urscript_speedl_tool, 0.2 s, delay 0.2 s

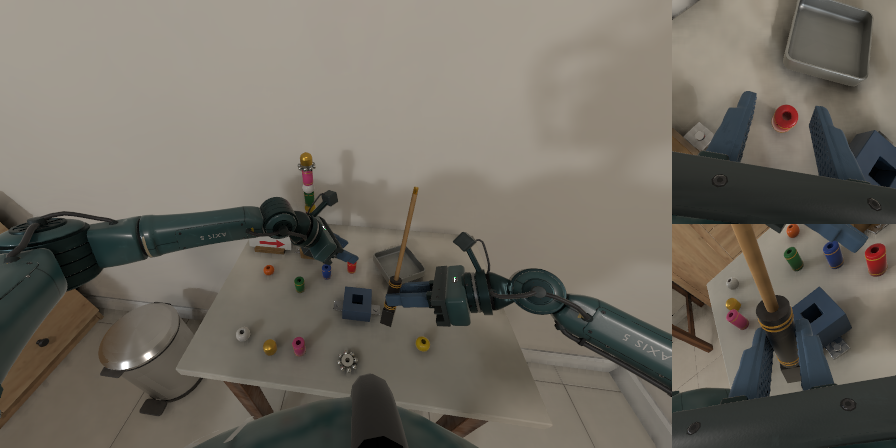R 109 401 270, -86 44 26, 42 30 86, 20. L 27 439 419, 64 71 28, 40 0 -92, 46. Base. Camera 510, 0 65 76, 100 0 0

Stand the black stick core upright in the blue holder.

speedl(in_tool([0.012, -0.084, 0.026, 0.29, 0.02, -0.77]), a=5) # right
rq_move(255) # right
speedl(in_tool([0.000, 0.000, 0.000, 0.00, 0.00, 0.00]), a=5) # left
rq_move(149) # left
set_base([0.000, 0.000, 0.00])
